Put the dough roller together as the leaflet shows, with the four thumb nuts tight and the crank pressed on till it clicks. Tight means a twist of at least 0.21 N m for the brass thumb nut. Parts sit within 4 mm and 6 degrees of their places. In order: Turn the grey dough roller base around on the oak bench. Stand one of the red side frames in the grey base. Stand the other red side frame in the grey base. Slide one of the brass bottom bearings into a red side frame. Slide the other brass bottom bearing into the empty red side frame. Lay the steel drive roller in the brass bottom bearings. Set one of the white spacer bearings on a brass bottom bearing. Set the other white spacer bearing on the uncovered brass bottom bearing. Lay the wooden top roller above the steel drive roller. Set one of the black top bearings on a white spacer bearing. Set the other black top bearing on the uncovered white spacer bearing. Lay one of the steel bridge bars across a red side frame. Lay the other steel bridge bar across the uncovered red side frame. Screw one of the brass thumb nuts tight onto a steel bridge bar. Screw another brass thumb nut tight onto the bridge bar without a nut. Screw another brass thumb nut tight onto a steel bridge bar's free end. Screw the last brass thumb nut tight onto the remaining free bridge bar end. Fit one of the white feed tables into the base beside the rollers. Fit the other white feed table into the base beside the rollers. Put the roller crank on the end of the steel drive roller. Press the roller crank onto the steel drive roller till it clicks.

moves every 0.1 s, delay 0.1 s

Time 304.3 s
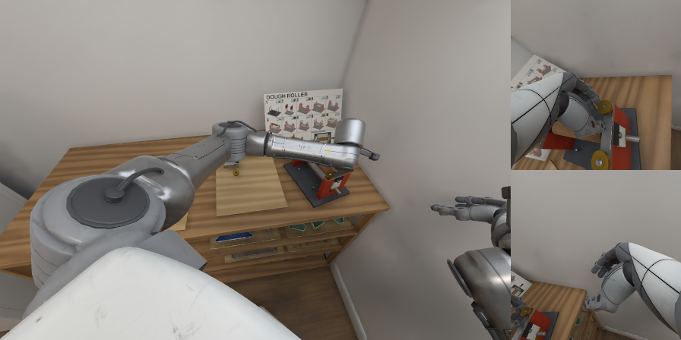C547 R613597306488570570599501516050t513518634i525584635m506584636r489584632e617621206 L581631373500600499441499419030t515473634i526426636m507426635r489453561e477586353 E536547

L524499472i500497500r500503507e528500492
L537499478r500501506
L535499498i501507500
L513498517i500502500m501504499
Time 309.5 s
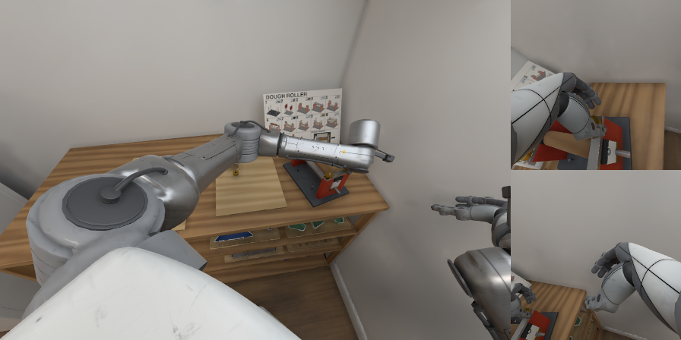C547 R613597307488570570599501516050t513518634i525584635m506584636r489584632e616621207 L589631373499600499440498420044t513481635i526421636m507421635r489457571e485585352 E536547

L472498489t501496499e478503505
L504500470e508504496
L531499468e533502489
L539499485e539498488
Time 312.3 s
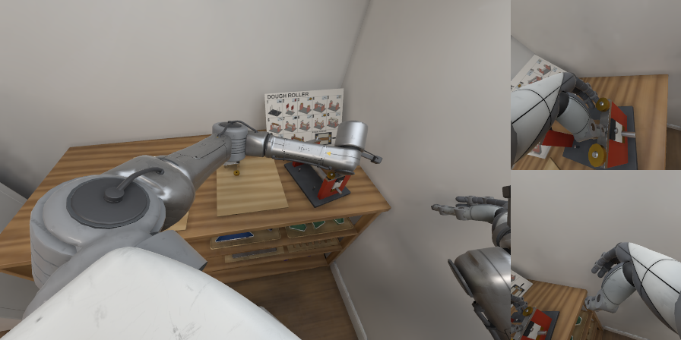C547 R614596306488571570599501516050t513518634i525584635m506584636r489584632e618621206 L585631368500600499441500419043t514478634i525416636m507421635r489457571e478586353 E536547

L527499508
L495499527e497492504
L468498531e473494512
L460499512e466500511
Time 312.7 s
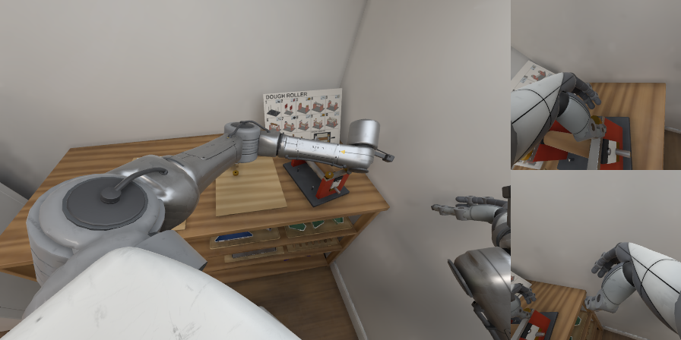C547 R613597307488570570599501516050t513518634i525584635m506584636r489584632e616621207 L586631375499600499440499420044t513481634i526421636m507421635r489457571e481584353 E536547

L473499489
L505500470
L532499467
L540499484
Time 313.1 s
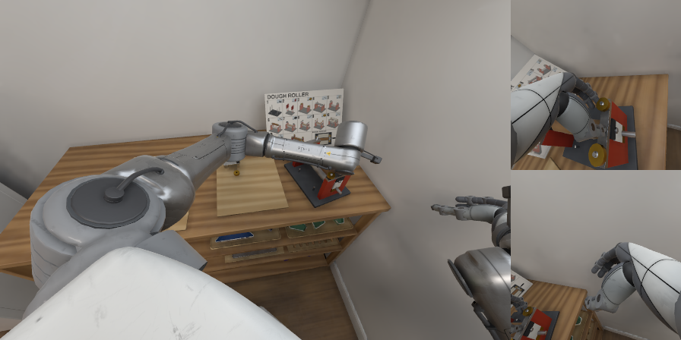C547 R614596306488571570599501516050t513518634i525584635m506584636r489584632e618621206 L584631369500600499441500419043t514478634i525416636m507421635r489457571e478586353 E536547

L527499508
L496499527e498492504
L470498533e474495511
L469499524e475498509
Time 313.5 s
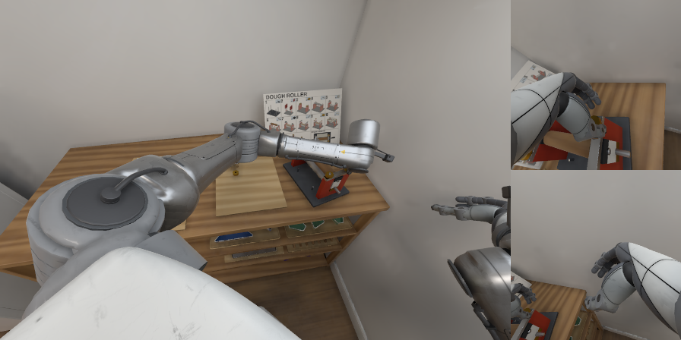C547 R613597307488570570599501516050t513518634i525584635m506584636r489584632e616621207 L589631373499600499440499420044t513482634i526421636m507421635r489457571e485585351 E536547

Lt501495500
Lt500499500
hold
hold
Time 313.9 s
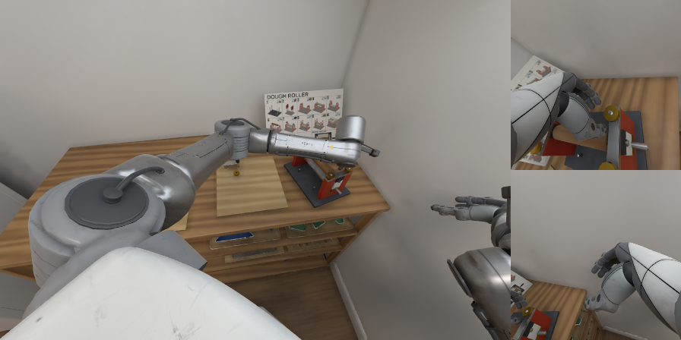C547 R614597306488571570599501516050t513518634i525584635m506584636r489584632e617621206 L584632377499600499440499420040t514477634i526421636m507421635r489457571e479584353 E536547

L498498499
L492498494
L484498482501499499500
L494499472
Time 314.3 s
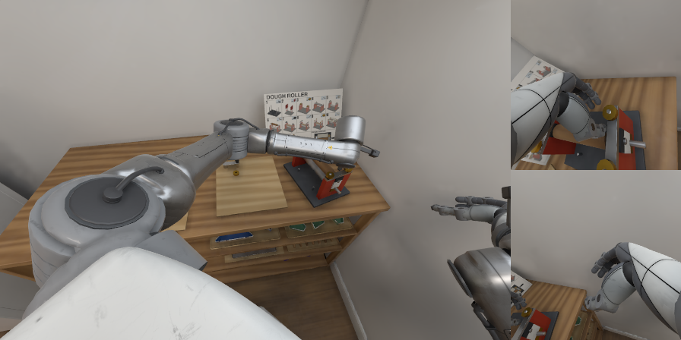C547 R613597306488570570599501516050t513518634i525584635m506584636r489584632e617621206 L583631376499600499440499420040t514478634i526421636m507421635r489457571e478585353 E536547

L519499466
L535499476e539498489
L535499498
L512498519
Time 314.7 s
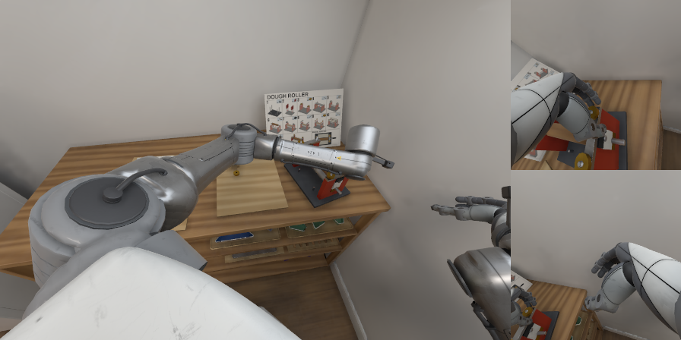C547 R614596306488571570599501516050t513518634i525584635m506584636r489584632e617621206 L590631366500600500441500419041t514478634i526420636m507419636r489457571e484587351 E536547

L480498532
L461499523
L462499501
L488500478e493504500
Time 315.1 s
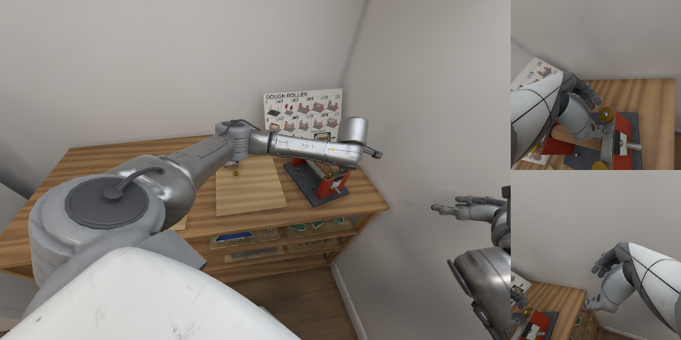C547 R613596307488570570599501516050t513518634i525584635m506584636r489584632e617621207 L583631375500600500441500419041t514479634i526421636m507421635r489457571e480585353 E536547

L520499466e524502492
L537499475e539498489
L536499497
L512499519
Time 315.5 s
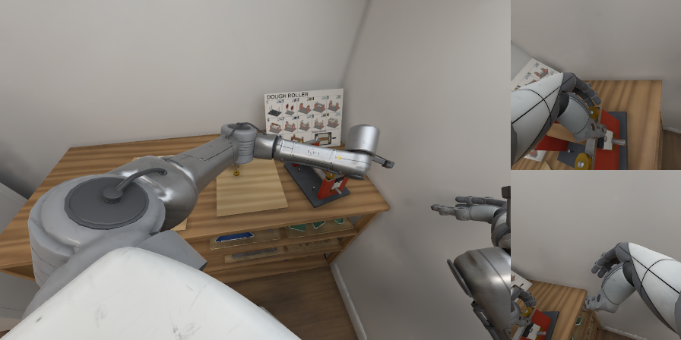C547 R614596307488571570599501516050t513518634i525584635m506584636r489584632e617621206 L590631366500600500441500419042t514478634i526420636m507419636r489457571e483586351 E536547

L479498532
L461499523
L463498501
L489499477e494503500
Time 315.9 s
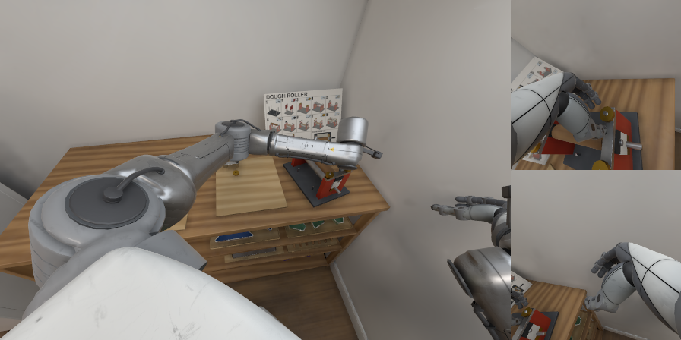C547 R613596307488570570599501516050t513518634i525584635m506584636r489584632e617621207 L583631375500600500441500419041t514479634i526421636m507421635r489457571e479585353 E536547

L520499466e524502492
L537500476e538498489
L536500497
L512498518
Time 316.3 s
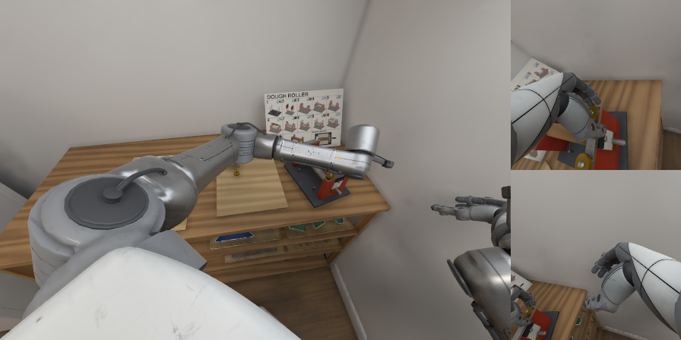C547 R613597307488570570599501516050t513518634i525584635m506584636r489584632e617621206 L591631367500600500441500419041t514478634i526421636m507420636r489457571e486586351 E536547

L479497531
L461499523
L463499502
L489499477
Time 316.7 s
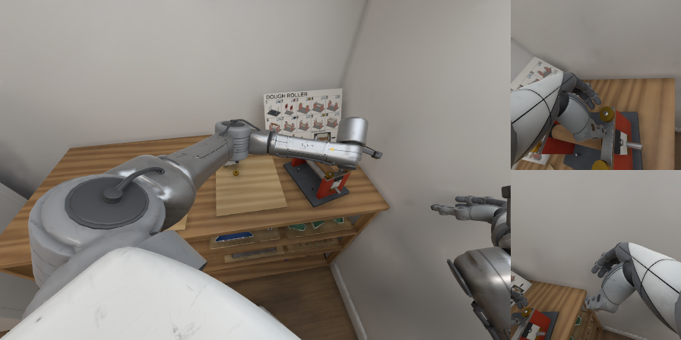C547 R613596307488570570599501516050t513518634i525584635m506584636r489584632e617621207 L583631375500600500441500419041t514479634i526421636m507421635r489457571e479585353 E536547

L520499466e524502492
L537500475e539497489
L537499496
L513498516
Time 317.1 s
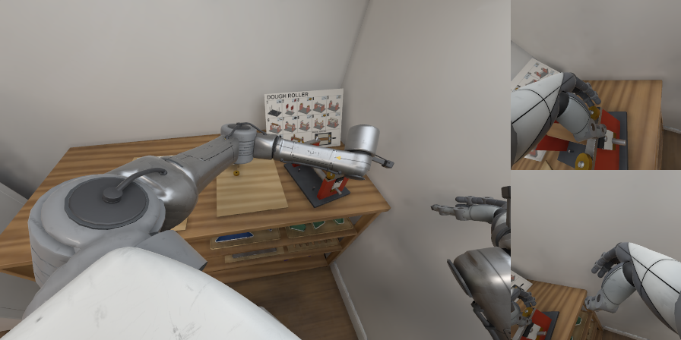C547 R613597307488570570599501516050t513518634i525584635m506584636r489584632e617621206 L591631367500600500441500419041t514478634i526421636m507420636r489457571e486586350 E536547

L482498525
L471499517
L484498500
L500498489
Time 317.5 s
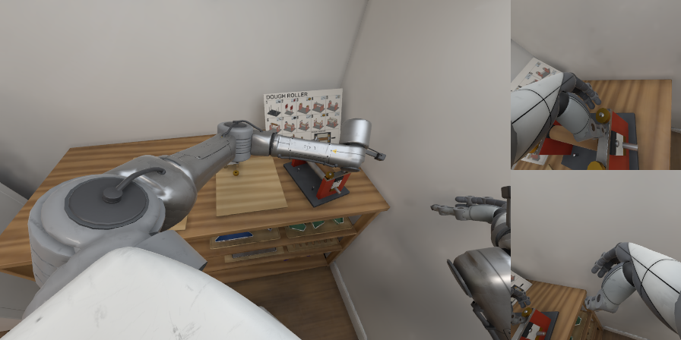C547 R613596307488570570599501516050t513518634i525584635m506584636r489584632e617621206 L586631373500600500441500419041t514478634i526421636m507421635r489457571e481585352 E536547

L505499490
hold
hold
hold
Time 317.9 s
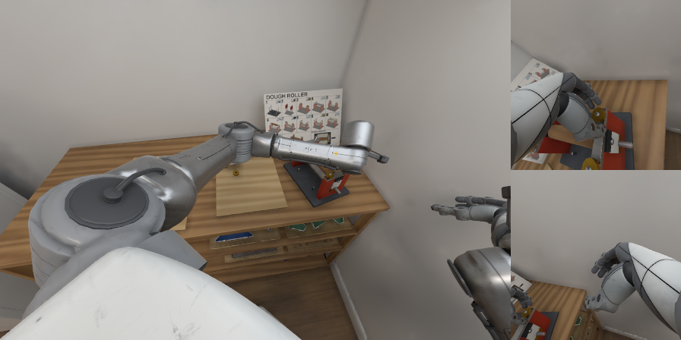C547 R613597307488570570599501516050t513518634i525584635m506584636r489584632e617621207 L587631371500600500441500419041t514478634i526421636m507421635r489457571e481586352 E536547

L488500506
L480500511e483498506
L479500505e482498506
L488499492
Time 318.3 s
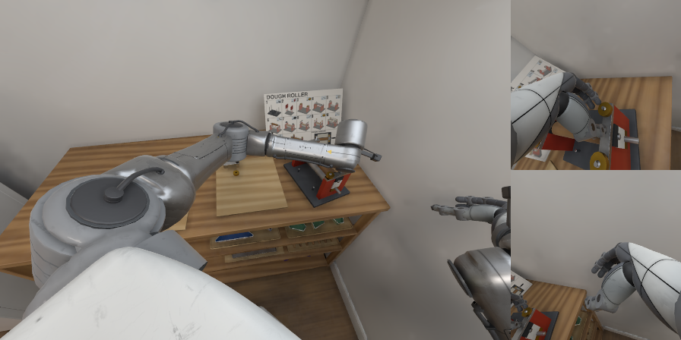C547 R613596307488570570599501516050t513518634i525584635m506584636r489584632e617621206 L582631373500600500441500419040t514478634i526421636m507421635r489457571e478586353 E536547

L511499477
L532499472
L538499486
L526499508i500505499
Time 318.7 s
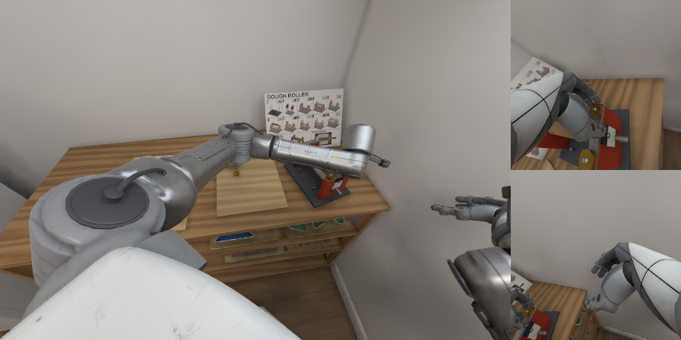C547 R614596306488571570599501516050t513518634i525584635m506584636r489584632e617621206 L590631366500600500441500419042t514478634i526420636m507419636r489457571e485587350 E536547

L495498527i500501499e496492505
L468498531i500499500
L460499513
L472499489
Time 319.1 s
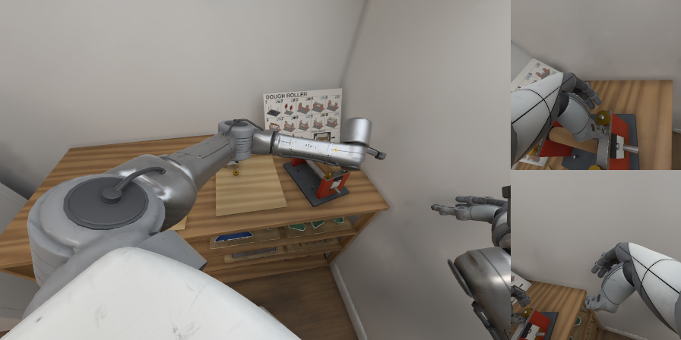C547 R613596307488570570599501516050t513518634i525584635m506584636r489584632e617621207 L584631376500600500441500419042t514479634i526421635m507421635r489457571e481585353 E536547

L504499469
L532499467i500501500e534502489
L539500485e539496489
L528499507i500506499e527493493
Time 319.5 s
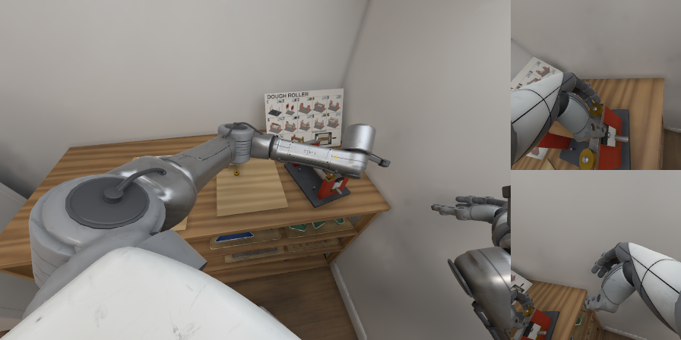C547 R614596306488571570599501516050t513518634i525584635m506584636r489584632e618621206 L588631366500600500441500419043t514478634i526419636m506417636r489457571e482587351 E536547

L496498523i500501500e498494503
L473498523
L475499508
L493499493
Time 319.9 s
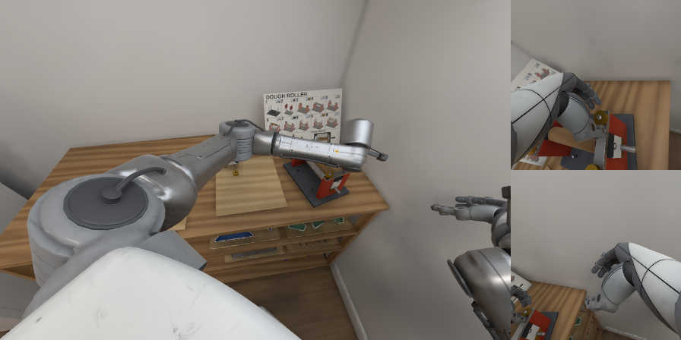C547 R613596307488570570599501516050t513518634i525584635m506584636r489584632e617621206 L585631374500600500441500419041t514478634i526421635m507421635r489457571e480585353 E536547

L504499488
L504499493
hold
hold
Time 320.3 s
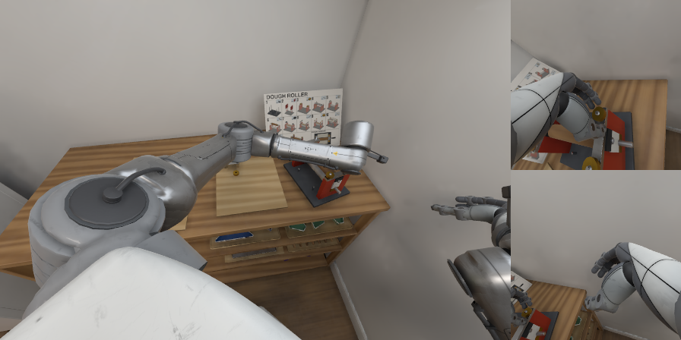C547 R613596307488570570599501516050t513518634i525584635m506584636r489584632e617621207 L586631371500600500441500419040t514478634i526421635m507421635r489457571e481586352 E536547

hold
hold
Lt500497500i500504500m500504500
L500500499t501496500i500505500m500505500
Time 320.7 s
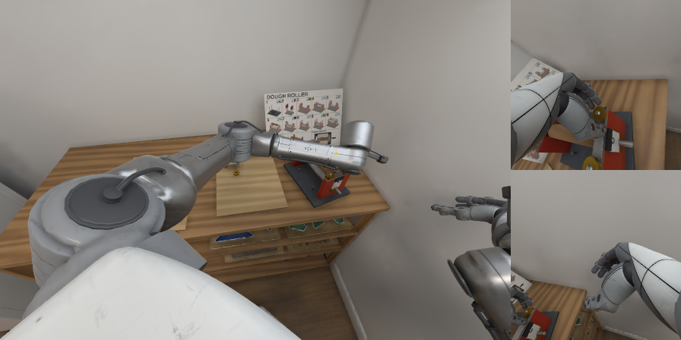C547 R614596306488570570599501516050t513518634i525584635m506584636r489584632e617621206 L587631371500600500441500419040t514478634i526421635m507421635r489457571e482586352 E536547

Li500505500m500505500
L500500499t501497500i500505500m500505500
Lt500497500i500505500m500505500
Lt500497501i500505500m500505500
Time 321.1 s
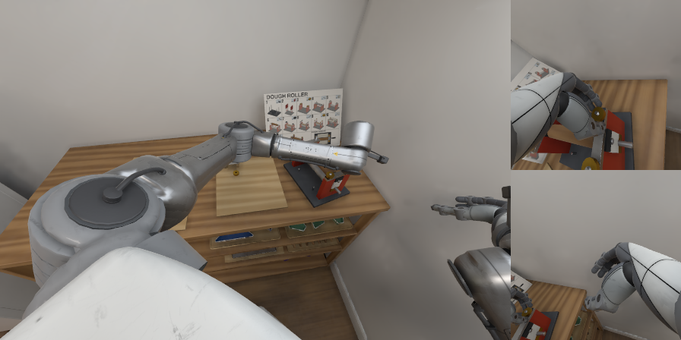C547 R614596307488570570599501516050t513518634i525584635m506584636r489584632e617621206 L587631371500600500441500419028t515473634i526429636m507429636r489457571e482586352 E536547

Lt501497501i500506500m500506500
Lt501496500i500500499m500501500
Lt501494499i500499499
Lt501490497i499507498m500506497
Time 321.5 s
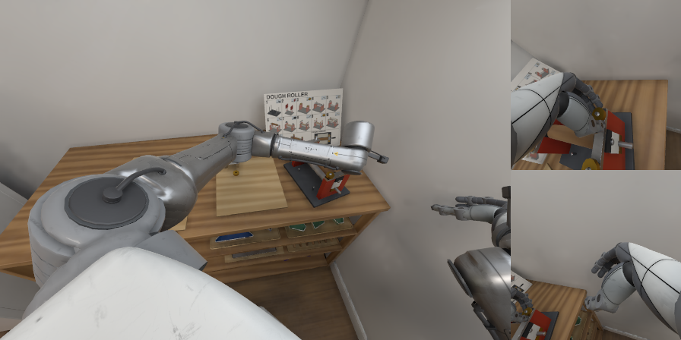C547 R613596306488570570599501516050t513518634i525584635m506584636r489584632e617621206 L587631371500600500441500419024t515471635i526430635m507431636r489457571e482586352 E536547

Lt503474491i497517495m499516493r500500497
Lt505461482i496525491m498523489
Lt505457479i496525490m498523488r500500497
Lt505457479m500521489r500500497
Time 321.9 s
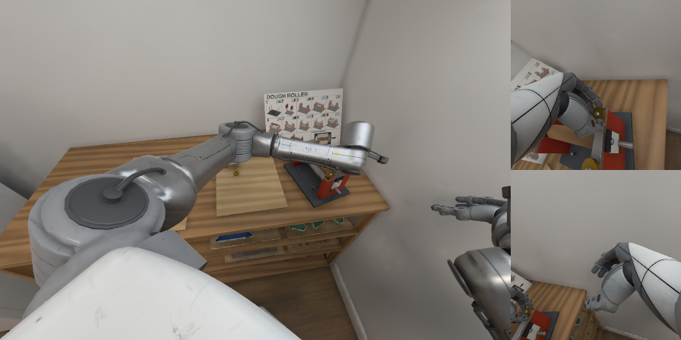C547 R613596306488570570599501516050t513518634i525584635m506584636r489584632e617621206 L587631371500600500441500419018t516468634i526432635m504435634r489457568e482586352 E536547

Lt505458479i495525490m504517491r500500497
L499498500500501500500t504462482i495523491m506516492r500500497
L499498500500506500500t502469487i496520493m504513494r500499497
L499499500500512500500t501471488i497519493r500499497
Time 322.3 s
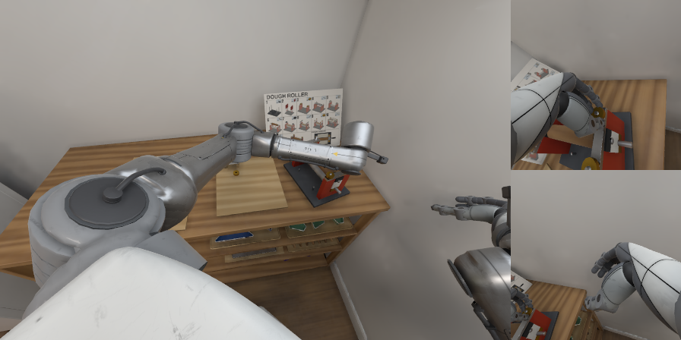C547 R614596307488570570599501516050t513518634i525584635m506584636r489584632e617621206 L587631371500600500440500420017t516467634i526432635m505434635r489456565e482586352 E536547

L498499499500515500500t502468487i496519493m501516493r500499497
L498499499500515500500t503464484i496521492m501518492
L499499499500515500500t503460481i495524490m501520490r500499498
L499499499500515500500t503459479i495525489m500521489
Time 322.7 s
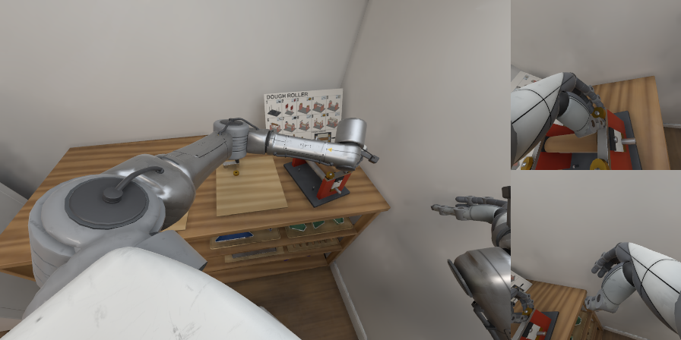C547 R614596306488570570599501516050t513518634i525584635m506584636r489584632e617621206 L587631371500600501425500434018t516467634i528433636m506434635r489455561e478584354 E536547

L499499498499516500500t503459479r500498499
L499499497499516500500t503458480e495490505
L499498497500516499500t504459480i490522491
L499498497500516500500t504459480
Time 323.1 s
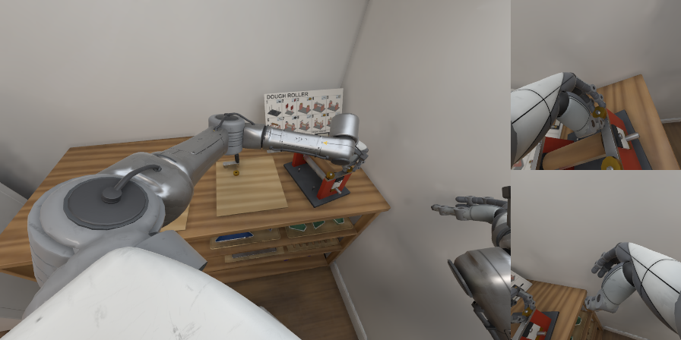C547 R613596306488571570599501516050t513518634i525584635m506584636r489584632e617621206 L587631371500600500413500451016t516467634i533435635m508433635r489453560e475581355 E536547

L499499497500516500500t504459479i490522490
L499499497499516500500t504459480i491524489
L499499496499516500500t504459480
L499499496500516500500t504459480i491525489m498520490
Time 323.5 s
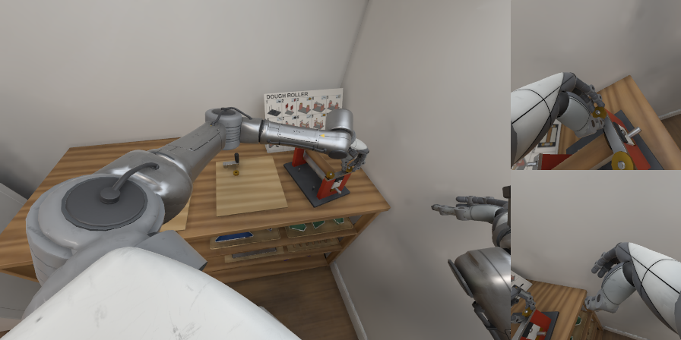C547 R613596306488570570599501516050t513518634i525584635m506584636r489584632e617621206 L586631371500600500405500470017t516467633i530433635m508433635r489453560e473578357 E536547

L499499496500517500500t505459480
L499499497500517500500t505459480
L498499497499517500500t505459480
L498499497499516500500t504459480
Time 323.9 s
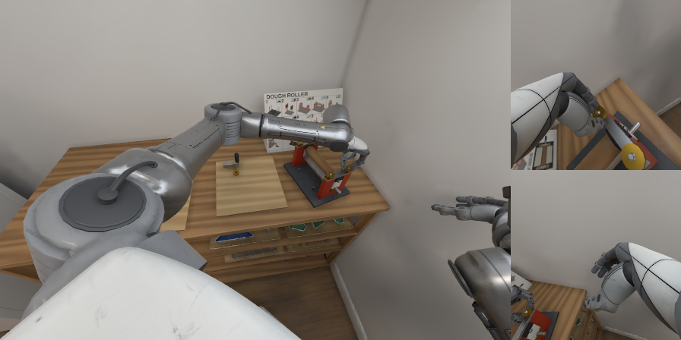C547 R613596306488570570599501516050t513518634i525584635m506584636r489584632e617621206 L586631371501600501400501492019t516467634i519430636m507434635r489453560e473575358 E536547

L499499496500516501500t504459480
L499499495500516501500t504459480
Lt503460480m499515493
L497498493499504500500t503460480i503528488
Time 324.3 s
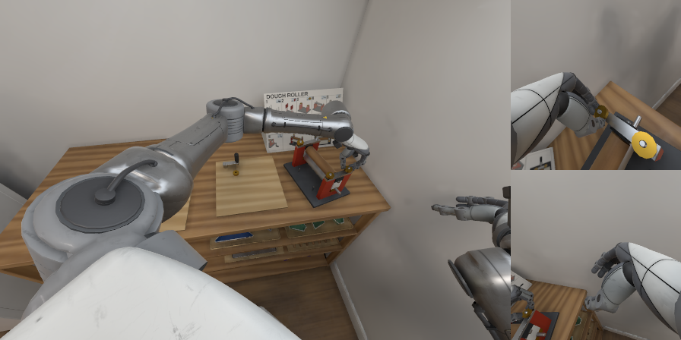C547 R613596306488571570599501516050t513518634i525584635m506584636r489584632e617620206 L586631371501600500401501513015t516466633i519431636m507438633r489453560e475572357 E536547

Lt502460480m499513494
L498498494t502460480
Lt502460480
Lt501460480i504529487
Lt501460480m500511495
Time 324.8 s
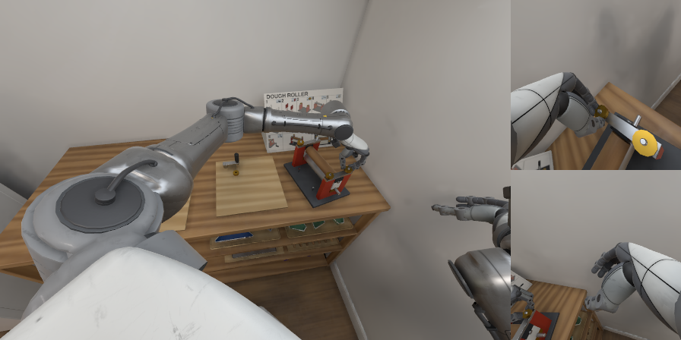C547 R613596306488571570599501516050t513518634i525584635m506584636r489584632e617621206 L586631371501600500401501514014t516466633i518431636m506440633r489453560e475572358 E536547

Lt500460480
L499498495t500461480m500508496
Lt499461480
Lt499461481i502530487m500507497
Lt498461481
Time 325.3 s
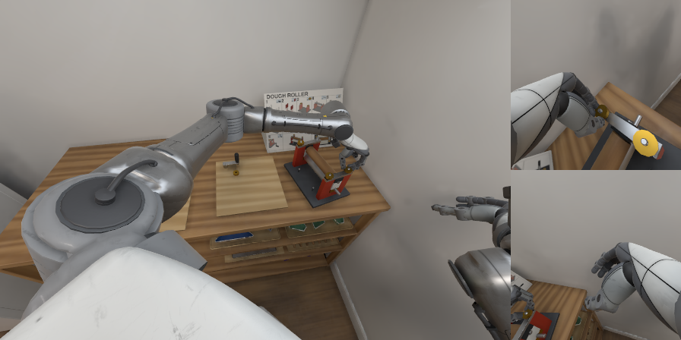C547 R613596306488571570599501516050t513518634i525584635m506584636r489584632e617621206 L586631371501600500401501514012t516465633i519431636m506442632r489453560e475572358 E536547

L499499497500500500500t498462481i500530487m500504499
Lt497465483i496527489m499506496
Lt497465483
Lt497463482i495531487m499507496
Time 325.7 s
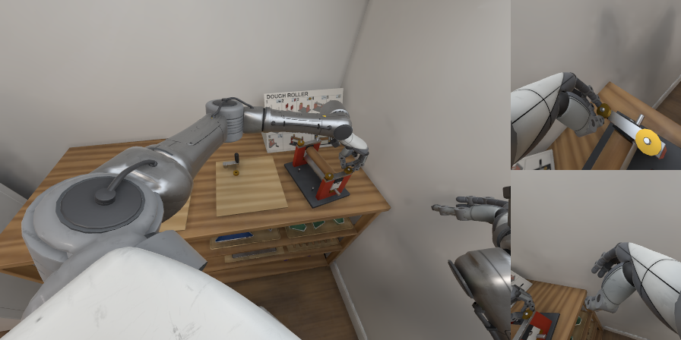C547 R613596306488570570599501516050t513518634i525584635m506584636r489584632e617621206 L586631372502600500401502513005t517462632i528430636m506451628r489453560e475572358 E536547

Lt505460480i492529489m500504499
Lt504466481i492527489m501504499
Lt503470483i493526489m501504499
Lt502478487i497525489m500504498
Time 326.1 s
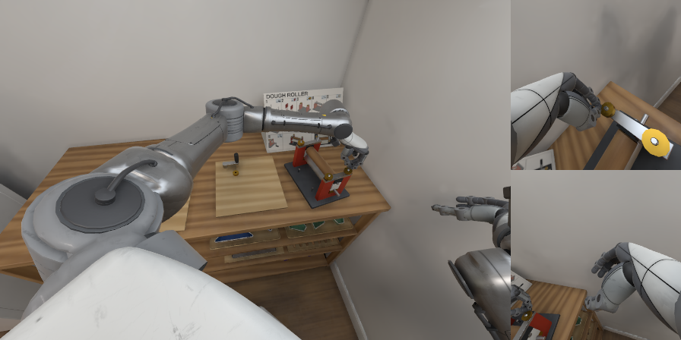C547 R613596306488571570599501516050t513518634i525584635m506584636r489584632e617620205 L586631372502600500401502514000t520444626i522438635m506455627r489453560e475572357 E536547

Lt503486492i499520492m500500501r500501501
Lt499507501i500503498m500485506r500502505
Lt495530506i502486501m500470509r500502507
Lt494536506i502481501m501474506r500503508
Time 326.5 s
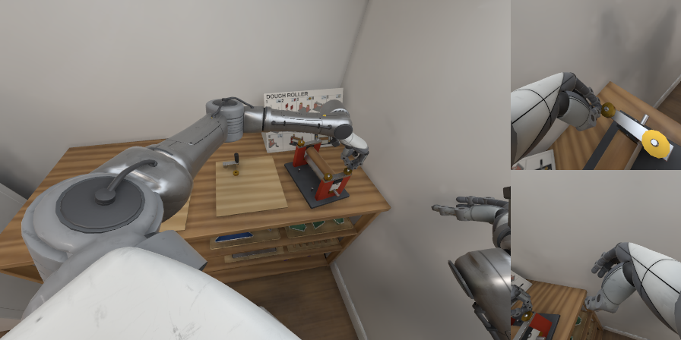C547 R613596306488571570599501516050t513518634i525584635m506584636r489584632e617620205 L586631372502600500401502514000t520445626i525437635m506448630r489455563e475572357 E536547

Lt493537507m501479504r500501507
Lt494536506i500494500m501490501
Lt495528503r500500502
Lt499503501
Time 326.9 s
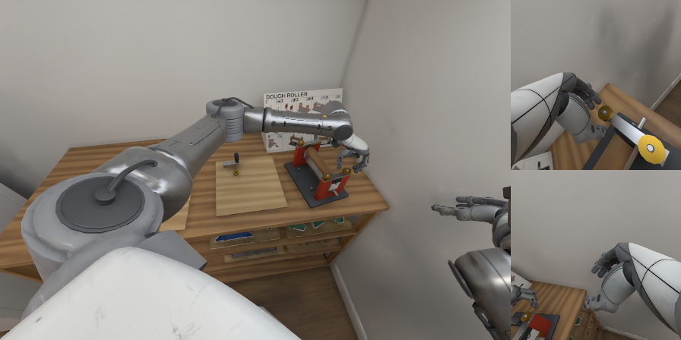C547 R613596306488570570599501516050t513518634i525584635m506584636r489584632e617621207 L586631371501600500401501514048t513485634i526420636m507422635r489456571e475572359 E536547

Lt501492500
Lt502489500
Lt501493500i500501499
hold
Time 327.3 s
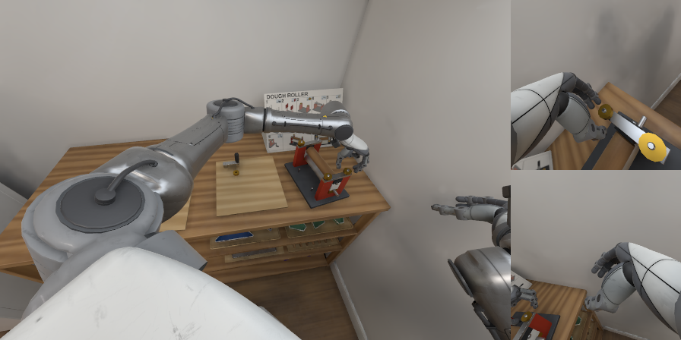C547 R613596306488570570599501516050t513518634i525584635m506584636r489584632e617621206 L586631371501600500401501514042t514479634i526420636m507421635r489457572e475572358 E536547

hold
hold
hold
hold
hold
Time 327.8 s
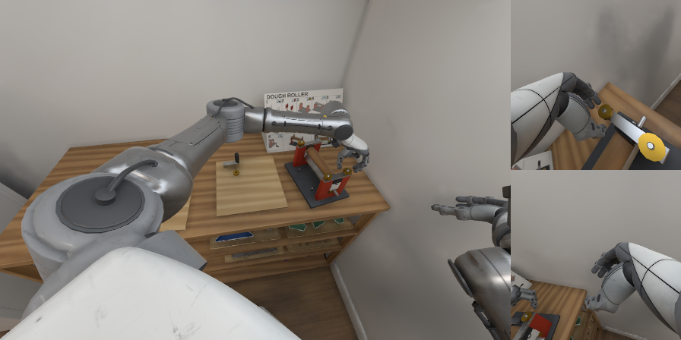C547 R614596306488570570599501516050t513518634i525584635m506584636r489584632e617621206 L586631371501600500401501514041t514478634i526421635m507421635r489457572e475572358 E536547

hold
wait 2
L499498497500496501500
L499498495500492501500
L498498493500487501500
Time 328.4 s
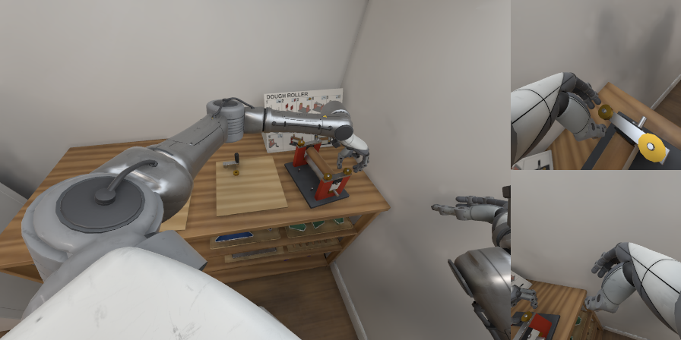C547 R614596306488570570599501516050t513518634i525584635m506584636r489584632e617621206 L586631371500600500401501512041t514478634i526421635m507421635r489457572e475572358 E536547

L497499494500484500500
L497499494500483500500
L497499494500483500500
L498499493500483500500
